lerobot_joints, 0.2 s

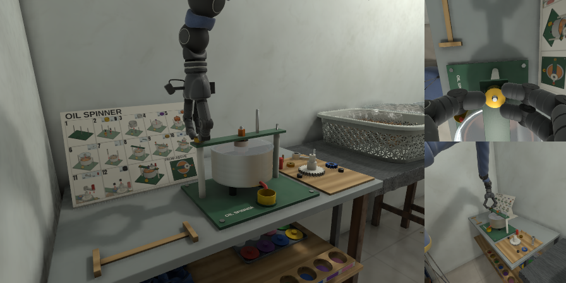R joints 121 -1 -147 92 -32 29 -148, 818 34 189, 0 0 -100, 88 -48 0, 19, tips 0 -24 158, 15 18 160, -15 17 160. Torso joints 748. Base. Camera 348 505 353, 65 -72 -25, -75 -66 -4
{"j1.pos": 121.0, "j2.pos": -1.4, "j3.pos": -147.0, "j4.pos": 91.8, "j5.pos": -31.5, "j6.pos": 29.3, "j7.pos": -148.3, "grip.pos": 12, "thumb_x.pos": 0.0, "thumb_y.pos": -24.1, "thumb_z.pos": 158.1, "index_x.pos": 15.2, "index_y.pos": 17.5, "index_z.pos": 160.1, "middle_x.pos": -15.2, "middle_y.pos": 17.3, "middle_z.pos": 159.8, "t1.pos": 748.0, "forward.pos": 0.0, "left.pos": 0.0, "turn_left.pos": 0.0}

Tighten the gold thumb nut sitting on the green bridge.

{"j1.pos": 120.9, "j2.pos": -1.4, "j3.pos": -147.0, "j4.pos": 91.8, "j5.pos": -31.7, "j6.pos": 29.2, "j7.pos": -147.9, "grip.pos": 12, "thumb_x.pos": 0.0, "thumb_y.pos": -25.0, "thumb_z.pos": 158.4, "index_x.pos": 15.2, "index_y.pos": 18.5, "index_z.pos": 160.1, "middle_x.pos": -15.2, "middle_y.pos": 12.3, "middle_z.pos": 159.8, "t1.pos": 747.8, "forward.pos": 0.1, "left.pos": -0.1, "turn_left.pos": 0.0}
